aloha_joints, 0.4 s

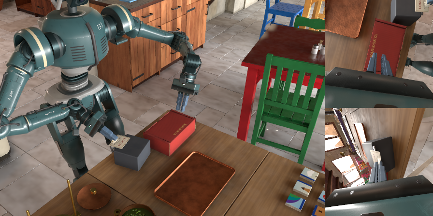R joints 30 51 -88 135 -25 -66 -10, 354 -96 85, 79 31 -52, -49 -19 -85, 0. L joints 51 53 -54 104 84 -76 -39, 468 190 148, 11 -43 -90, -98 -17 -4, 13. Torso joints 422. Base. Camera 1224 -723 942, -57 60 -56, 73 69 0
[0.889, 0.926, -0.948, 1.814, 1.459, -1.320, -0.688, 0.12, 0.527, 0.887, -1.534, 2.351, -0.441, -1.149, -0.173, 0.00, 0.422, 0.000, 0.000, 0.000]

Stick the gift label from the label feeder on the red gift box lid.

[0.890, 0.925, -0.948, 1.811, 1.459, -1.321, -0.688, 0.12, 0.392, 0.881, -1.566, 2.191, -0.995, -1.054, 0.133, 0.00, 0.422, 0.000, 0.000, 0.000]
